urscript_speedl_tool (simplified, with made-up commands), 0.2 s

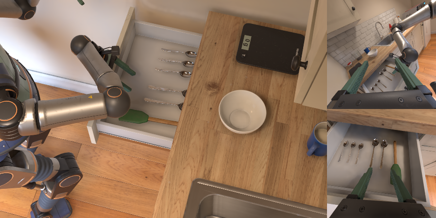R -111 1620 941, 64 76 -12, -19 1 -98, 54. L -221 1355 1108, 61 21 -77, -78 37 -51, 80. Camera 1740, 0 89 46, 100 0 0

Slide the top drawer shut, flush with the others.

right: speedl(in_tool([-0.109, -0.094, -0.196, 0.08, -0.07, 0.01]), a=5)
right: rq_move(84)
left: speedl(in_tool([0.000, 0.000, 0.000, 0.00, 0.00, 0.00]), a=5)
left: rq_move(0)
